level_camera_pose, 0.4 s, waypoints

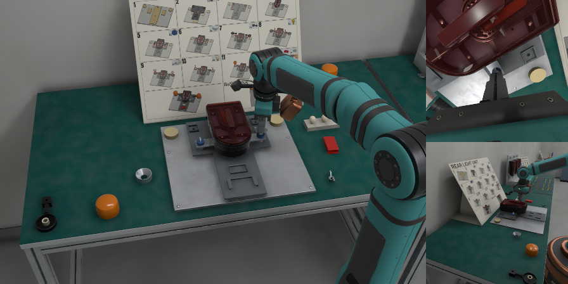R 154 959 1092, 0 100 0, 13 0 99, 3. Base. Camera 1035, 1 68 73, 100 -1 0
R538740523500600500513500599003 B500500500

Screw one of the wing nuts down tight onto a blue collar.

R538740523500600500582500558000
